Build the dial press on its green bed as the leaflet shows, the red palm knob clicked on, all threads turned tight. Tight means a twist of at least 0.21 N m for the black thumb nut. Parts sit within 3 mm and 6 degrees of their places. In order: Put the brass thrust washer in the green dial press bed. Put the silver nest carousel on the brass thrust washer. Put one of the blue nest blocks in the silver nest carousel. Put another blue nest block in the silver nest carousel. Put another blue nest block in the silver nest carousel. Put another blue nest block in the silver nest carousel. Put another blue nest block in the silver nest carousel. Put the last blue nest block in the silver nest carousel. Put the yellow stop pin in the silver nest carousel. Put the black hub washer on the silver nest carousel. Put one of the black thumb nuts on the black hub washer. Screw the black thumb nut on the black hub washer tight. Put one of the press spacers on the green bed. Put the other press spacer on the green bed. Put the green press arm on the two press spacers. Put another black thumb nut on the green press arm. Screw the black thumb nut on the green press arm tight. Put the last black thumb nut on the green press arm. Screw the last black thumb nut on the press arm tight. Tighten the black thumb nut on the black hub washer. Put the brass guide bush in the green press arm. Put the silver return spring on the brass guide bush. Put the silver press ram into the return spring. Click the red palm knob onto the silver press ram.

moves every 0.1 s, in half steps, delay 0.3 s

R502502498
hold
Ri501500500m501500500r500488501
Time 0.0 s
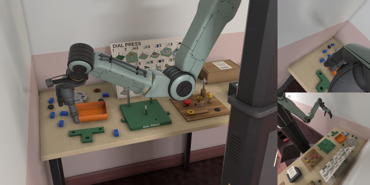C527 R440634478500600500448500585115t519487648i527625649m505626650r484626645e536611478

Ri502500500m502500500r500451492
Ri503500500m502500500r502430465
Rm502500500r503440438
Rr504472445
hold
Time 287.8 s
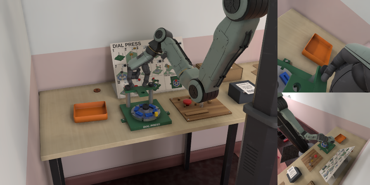C527 R499663585499600501401499490022t519525649i520581649m508552590r487548580e568638518

R471500509i498508501
R476500522i498509501
R483500535502500502500i497509501
R496502540
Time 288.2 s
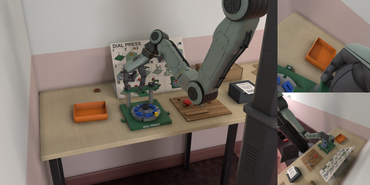C527 R494664580500600500401500487022t519525649i521581649m508552590r487548580e566638517

R509500537500500500500
R520498524500498500500i500497499
R525498510i500495499
R528502498502498500500
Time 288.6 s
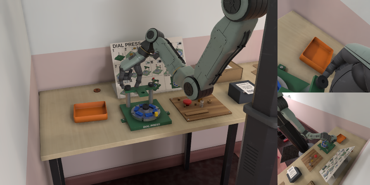C527 R490664587500600500401500485027t519525649i519592651m508552590r487548580e563636522

R527502488i500495500
R524502474498498500500i501494500
R519502462498496500500
R506504452i500496499
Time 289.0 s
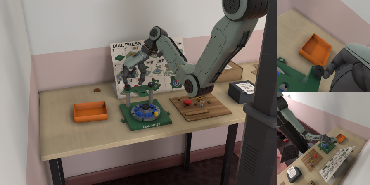C527 R495664591500600500401500485027t519525649i519591650m508552590r487548580e565635524

R492504457500496498500i500502500
R479504468500496498500i499504500
R474504482500496500500i499506501
R472502498500496500500i499507501
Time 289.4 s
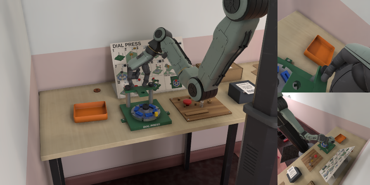C527 R499664585499600500401499484022t519525649i520581649m508552590r487548580e567638520

R471500509i498509501
R474500524500498500500i498509501
R481500536i497509501
R494502540
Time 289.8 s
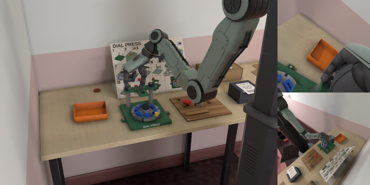C527 R494664581500600500402500481022t519525649i521581649m508552590r487548580e565638518

R509500535500500500500i499499500
R520498522i500497500
R525498510502498502500i500495500
R526500498
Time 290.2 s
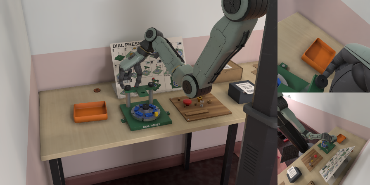C527 R490665587500600500402500479027t519525649i519592650m508552590r487548580e562634524

R527502488500498500500i501493499
R524502474i501492499
R520504460498496498500i501491499
R508504451498494498500i500496499
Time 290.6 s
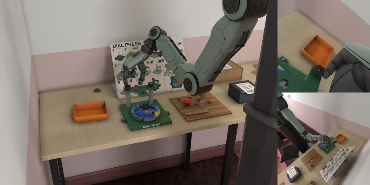C527 R495664591499600501402499479028t519525649i518593651m508552590r487548580e564634526

R492504457i500502500
R479504470500496500500i499504501
R475504486500496500500i499505501
R474502500i499507501
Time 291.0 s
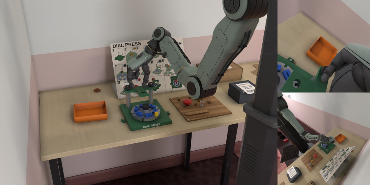C527 R499664585499600500403500478022t519525649i520580649m508552590r487548580e566637521

R471502509500498500500i498509501
R474500524i498509501
R481500536502500500500i497510501
R496502540
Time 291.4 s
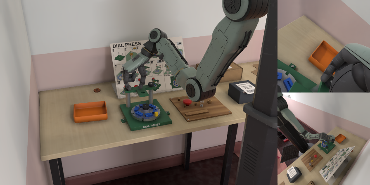C527 R494664581500600500403500475022t519525649i521580649m508552590r487548580e565637520

R509500535500500500500i498499500
R518498524500498502500i499497500
R525500510
R528500498502498500500i500496500
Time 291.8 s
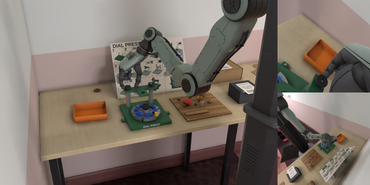C527 R490665588500600500404500473027t519525649i519592650m508552590r487548580e561633526

R527500490i500495499
R519502488i500492499
Ri500491499
R505502486i500494499
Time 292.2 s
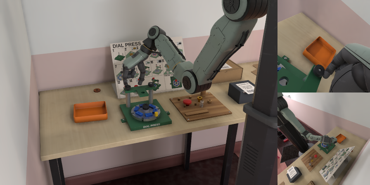C527 R495664592499600501404500472028t519525649i518593651m508552590r487548580e563633528

hold
hold
Ri499502500
R501502492i499503501
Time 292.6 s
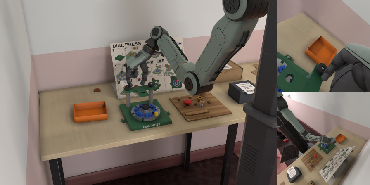C527 R498664591499600501404499473023t519525649i520583650m508552590r487548580e564634527

R506502478i499504501
R509504467i499505501
R502504460i498507501
R491504461i498509501
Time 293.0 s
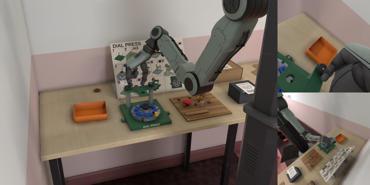C527 R498664590499600501404500472023t519525649i520582649m508552590r487548580e564634526

R481504470i498510501
R471504483i498510501
R468502497i498511501
R469500511i498509501
